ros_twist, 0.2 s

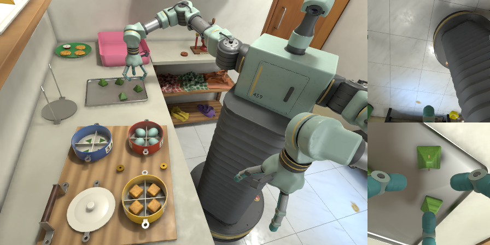R 92 -697 96, 0 0 -100, 62 78 0, 56, tips 0 -36 137, 31 17 137, -31 18 137. L 438 114 238, 0 0 -100, 0 -100 0, 142, tips 0 82 147, 71 -41 147, -71 -41 147. Base. Camera 808 30 732, -64 -34 -69, -55 83 10

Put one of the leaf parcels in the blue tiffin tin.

right_twist: {linear: {x: 0.006, y: 0.006, z: -0.156}, angular: {x: 0.05, y: 0.00, z: 0.04}}
right_gripper: {position: 0.056}
right_thumb: {thumb_x: 0.000, thumb_y: 0.000, thumb_z: 0.000}
right_index: {index_x: 0.000, index_y: 0.000, index_z: 0.000}
right_middle: {middle_x: 0.000, middle_y: 0.000, middle_z: 0.000}
left_twist: {linear: {x: 0.000, y: 0.000, z: 0.000}, angular: {x: 0.00, y: 0.00, z: 0.00}}
left_gripper: {position: 0.142}
left_thumb: {thumb_x: 0.000, thumb_y: 0.000, thumb_z: 0.000}
left_index: {index_x: 0.000, index_y: 0.000, index_z: 0.000}
left_middle: {middle_x: 0.000, middle_y: 0.000, middle_z: 0.000}
cmd_vel: {linear: {x: 0.000, y: 0.000}, angular: {z: 0.00}}
